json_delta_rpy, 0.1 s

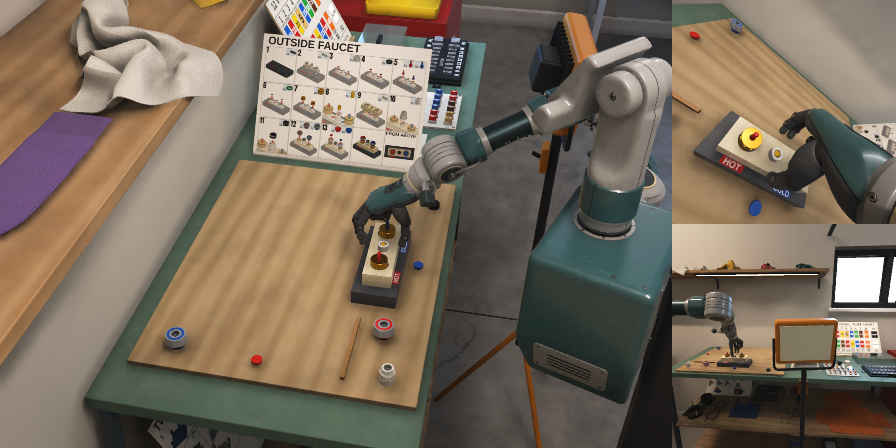R 513 -245 97, 1 3 -100, 93 36 2, 64, tips 14 7 124, 24 86 125, 6 86 125, -10 40 66, -21 39 59. Base. Camera -121 940 1152, 42 -67 -60, -85 -53 0

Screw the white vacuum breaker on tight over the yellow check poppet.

{"arm": {"position": {"x": -1.1, "y": 2.3, "z": 8.7}, "rotation": {"roll": 0.0, "pitch": 0.0, "yaw": 0.8}, "grip": 0.57, "thumb": {"thumb_x": 0.5, "thumb_y": 4.4, "thumb_z": 0.0}, "index": {"index_x": -0.5, "index_y": -3.1, "index_z": 0.0}, "middle": {"middle_x": 0.0, "middle_y": -5.1, "middle_z": 0.0}}}
